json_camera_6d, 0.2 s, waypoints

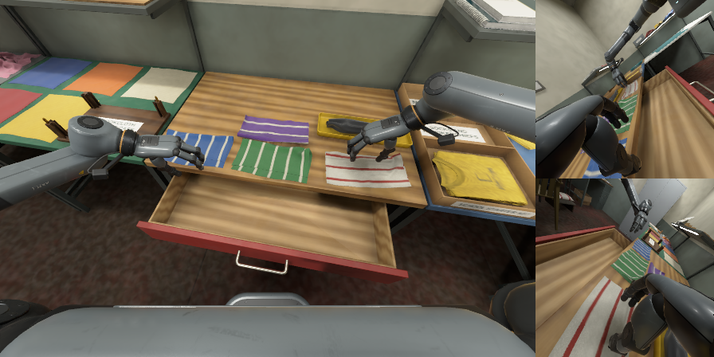R 296 -66 610, -1 57 82, -99 -13 8, 60, tips 17 9 123, 27 85 125, 6 85 125, -13 40 67. L -226 -29 578, 38 47 79, -91 35 23, 59, tips 17 -9 123, 27 -85 125, 6 -85 125, -13 -40 67. Base. Head 0 55. Camera 1304, 0 -57 -82
{"right": {"position": [0.296, -0.066, 0.610], "rotation": [-0.155, 0.809, -0.567, -0.988, -0.130, 0.085], "gripper": 0.060, "thumb": [0.017, 0.009, 0.123], "index": [0.027, 0.085, 0.125], "middle": [0.006, 0.085, 0.125], "ring": [-0.013, 0.040, 0.067]}, "left": {"position": [-0.226, -0.029, 0.578], "rotation": [0.166, 0.810, -0.562, -0.909, 0.346, 0.232], "gripper": 0.059, "thumb": [0.017, -0.009, 0.123], "index": [0.027, -0.085, 0.125], "middle": [0.006, -0.085, 0.125], "ring": [-0.013, -0.040, 0.067]}, "base": [0.000, 0.000, 0.000], "head": [-0.001, 0.959]}

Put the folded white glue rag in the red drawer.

{"right": {"position": [0.297, -0.064, 0.611], "rotation": [-0.148, 0.810, -0.567, -0.989, -0.124, 0.081], "gripper": 0.060, "thumb": [0.017, 0.009, 0.123], "index": [0.027, 0.085, 0.125], "middle": [0.006, 0.085, 0.125], "ring": [-0.013, 0.040, 0.067]}, "left": {"position": [-0.232, -0.060, 0.597], "rotation": [0.070, 0.823, -0.564, -0.957, 0.214, 0.194], "gripper": 0.059, "thumb": [0.017, -0.009, 0.123], "index": [0.027, -0.084, 0.125], "middle": [0.006, -0.084, 0.125], "ring": [-0.013, -0.040, 0.067]}, "base": [0.000, 0.000, -0.001], "head": [-0.001, 0.959]}
